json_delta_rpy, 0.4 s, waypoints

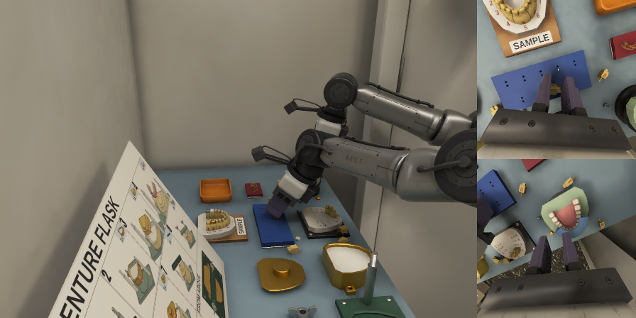R 498 -198 111, 26 0 -97, 0 -100 0, 21. L 575 -44 44, 50 -7 -87, -14 -99 0, 20. Base. Camera 474 751 501, 21 -90 -39, -97 -22 -1

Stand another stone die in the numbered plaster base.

{"right": {"position": {"x": -0.2, "y": 0.2, "z": 0.0}}, "left": {"position": {"x": -0.2, "y": 0.6, "z": 3.7}, "rotation": {"roll": -0.4, "pitch": 0.2, "yaw": 0.0}, "grip": 0.37}, "base": {"forward": 0.7, "left": 0.1, "turn_left": 0.0}}
